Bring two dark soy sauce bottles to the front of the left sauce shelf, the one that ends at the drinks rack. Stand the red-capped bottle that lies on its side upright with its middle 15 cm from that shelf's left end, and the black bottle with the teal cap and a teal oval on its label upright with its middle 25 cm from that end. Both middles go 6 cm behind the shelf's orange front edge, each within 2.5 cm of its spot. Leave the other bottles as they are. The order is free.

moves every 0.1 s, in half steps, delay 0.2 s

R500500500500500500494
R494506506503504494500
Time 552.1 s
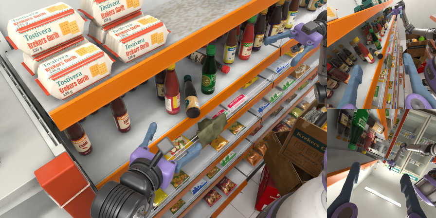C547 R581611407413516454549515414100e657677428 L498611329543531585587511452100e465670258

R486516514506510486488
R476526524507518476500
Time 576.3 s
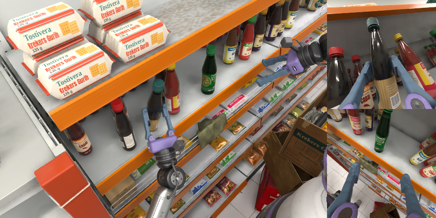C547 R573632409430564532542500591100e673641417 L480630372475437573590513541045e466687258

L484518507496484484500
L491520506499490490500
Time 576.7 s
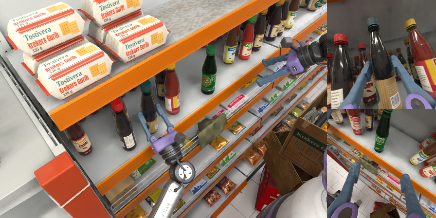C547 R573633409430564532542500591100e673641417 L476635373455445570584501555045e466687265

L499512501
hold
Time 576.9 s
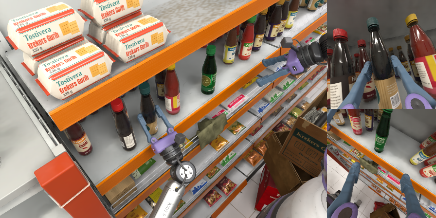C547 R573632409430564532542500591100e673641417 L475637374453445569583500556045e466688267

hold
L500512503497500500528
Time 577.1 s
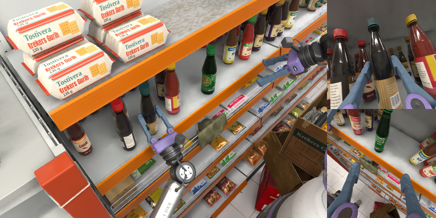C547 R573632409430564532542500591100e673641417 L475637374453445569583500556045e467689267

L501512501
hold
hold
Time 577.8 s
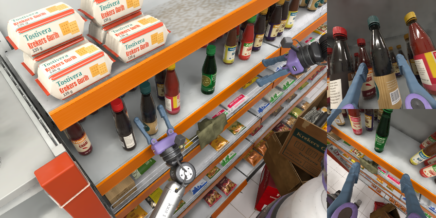C547 R573632409430564532542500591100e673641417 L476638374453446570583500556073e467689266

L519502471499500499500
L529500461493500493500
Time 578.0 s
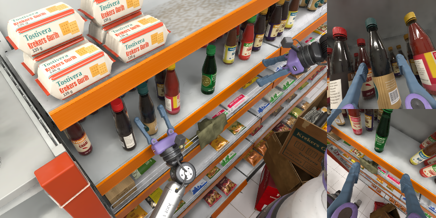C547 R573632409430564532542500591100e673641417 L476638374453446570583500556073e467689266

L533498460485500487500
L533494465476500481500e493456487
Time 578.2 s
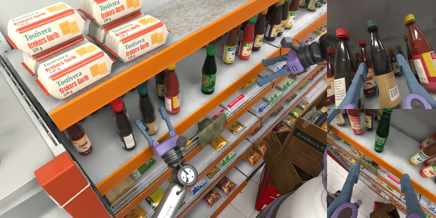C547 R573632409430564532542500591100e673641417 L477638371453446570583500556073e466689264

L530488471471500478500
L527484476468502478500
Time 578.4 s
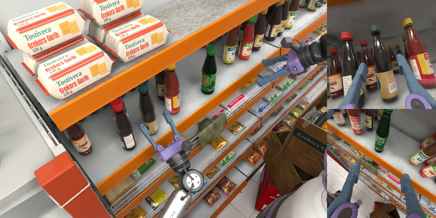C547 R573632409430564532542500591100e673641417 L481638366451452573583499556073e466687262

L526482478468502478527
L526482475469502480500
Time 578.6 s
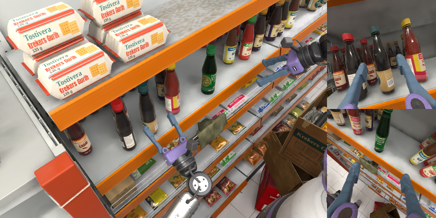C547 R573633409430564532542500591100e673641417 L484637363447464577583499556073e465681261

L529484472469504480500
L530486468471504481500
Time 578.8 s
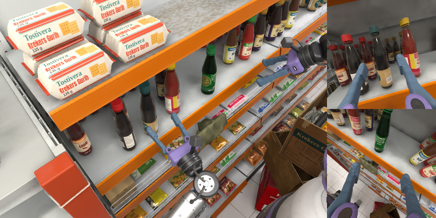C547 R573632409430564532542500591100e673641417 L487635360446478581583499555075e465675262

L530486468473504484500
L526490472478504488500
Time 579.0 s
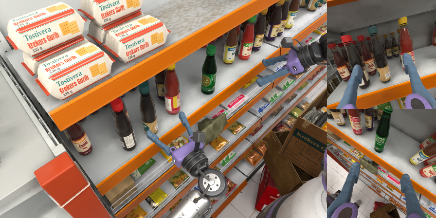C547 R573632409430564532542500591100e673641417 L490633357446491584584499554100e465669262

L522492479483504491500
L513496487490502496500
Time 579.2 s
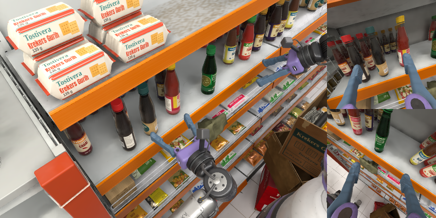C547 R573632409430564532542500591100e673641417 L494631354447503585585499553100e466664263

hold
hold
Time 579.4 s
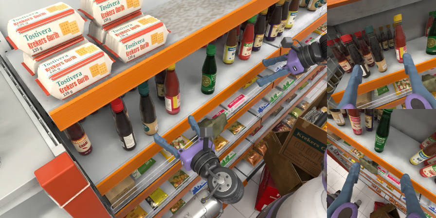C547 R573632409430564532542500591100e673641417 L496630351448510585585500552100e466661263

hold
hold
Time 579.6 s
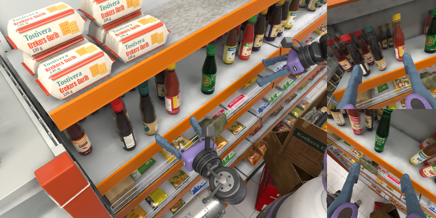C547 R573632409430564532542500591100e673641417 L497630350448512585585500552100e466660263

hold
hold
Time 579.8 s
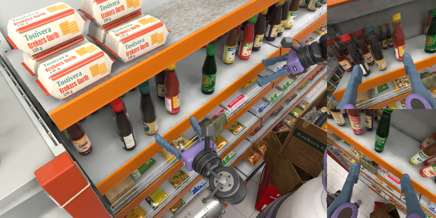C547 R573632409430564532542500591100e673641417 L497630351448512585585500552100e466660263

hold
hold
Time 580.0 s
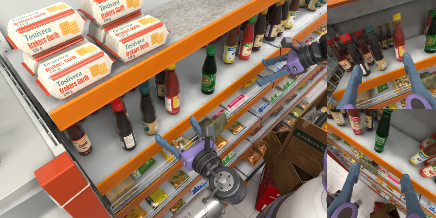C547 R573632409430564532542500591100e673641417 L497630351448512585585500552100e466660263

hold
hold
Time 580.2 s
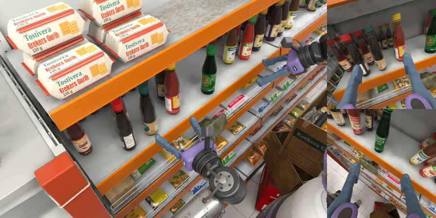C547 R573632409430564532542500591100e673641417 L497630351448512585585500552100e466660263

hold
hold
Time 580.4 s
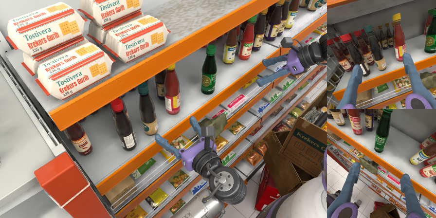C547 R573632409430564532542500591100e673641417 L497630351448512585585500552100e466660263

hold
hold
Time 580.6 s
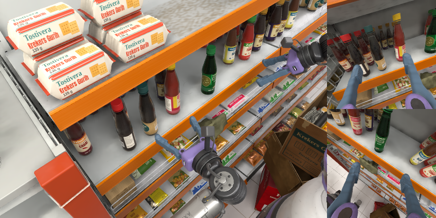C547 R573632409430564532542500591100e673641417 L497630351448512585585500552100e466660263

hold
hold
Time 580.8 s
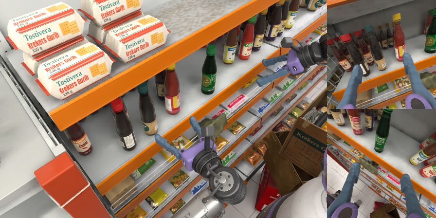C547 R573632409430564532542500591100e673641417 L497630351448512585585500552100e466660263

hold
hold
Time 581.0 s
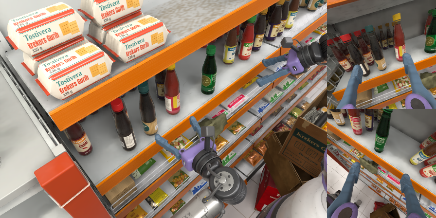C547 R573632409430564532542500591100e673641417 L497630351448512585585500552100e466660263

hold
hold
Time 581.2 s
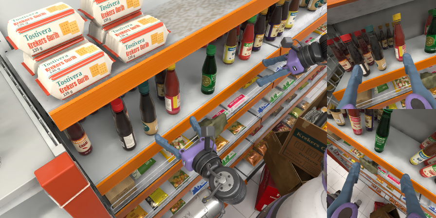C547 R573632409430564532542500591100e673641417 L497630351448512585585500552100e466660263

hold
hold
